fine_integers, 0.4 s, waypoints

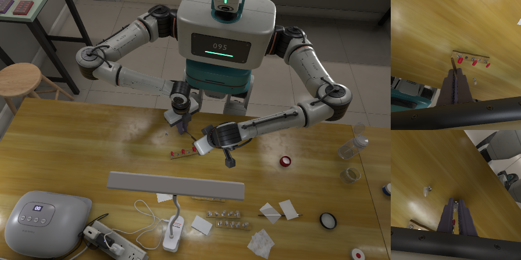R 325 -96 12, 0 0 -100, -75 67 1, 11. L 408 -4 96, -29 -33 -90, 74 -67 1, 7. Base. Camera 801 43 890, -49 -8 -87, -22 98 3
32497,-9585,1207,12831,-28652,-76,1109,40771,-447,9630,26400,11767,-6054,665,0,0,0

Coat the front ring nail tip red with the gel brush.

32496,-9591,1109,12791,-28665,-91,876,39823,-1588,9382,26540,11862,-5879,45,-9,1,-1
